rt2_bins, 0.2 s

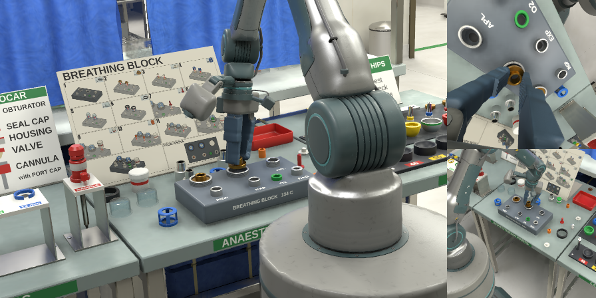R 521 25 89, -13 17 -98, -57 79 22, 23. Base. Camera -941 559 673, 89 -31 -34, -35 -93 -6

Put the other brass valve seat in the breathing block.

0 128 128 126 129 127 128 202 128 128 128
